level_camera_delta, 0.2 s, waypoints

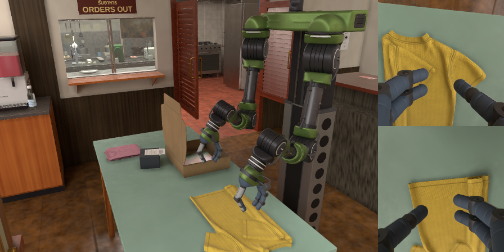R 80 618 1250, 0 100 0, 93 0 38, 33, tips 0 -26 146, 12 24 147, -12 25 147. L 198 619 886, 0 100 0, -92 0 -38, 33, tips 0 25 145, 12 -25 147, -12 -25 146. Base. Camera 805, -1 34 94, 100 2 0

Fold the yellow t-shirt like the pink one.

R484522488500500500499t500500500i500500500m500501500 L475522504500500500499t500500500i500500500m500500500 B500500500
